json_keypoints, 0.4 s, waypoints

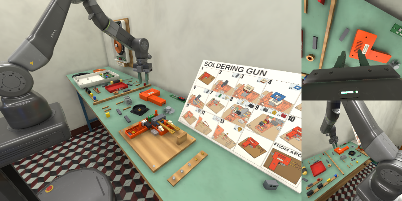R 646 11 95, 0 0 -100, 47 -88 0, 36. Base. Camera 191 -701 402, 51 72 -47, 80 -60 -5
{"arm": {"points": [646.2, 11.7, 215.3, 632.5, 35.8, 95.2, 658.7, -13.5, 95.4]}, "base": [0.0, 0.0, 0.000]}

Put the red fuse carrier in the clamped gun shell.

{"arm": {"points": [715.6, 111.3, 212.8, 689.2, 121.3, 92.9, 740.6, 99.7, 92.7]}}
